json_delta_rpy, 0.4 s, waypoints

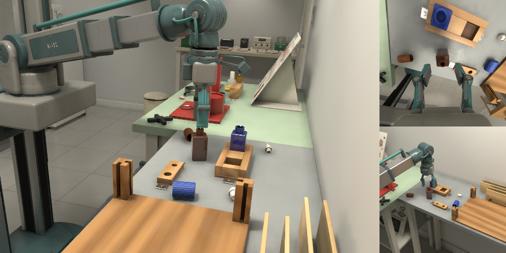R 664 -195 105, 0 0 -100, 36 -93 0, 54. Camera 833 -936 345, -24 91 -33, 96 27 4

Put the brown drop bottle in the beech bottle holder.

{"arm": {"position": {"x": 2.1, "y": 0.4, "z": -51.9}, "rotation": {"roll": 0.0, "pitch": 0.0, "yaw": -0.5}}}
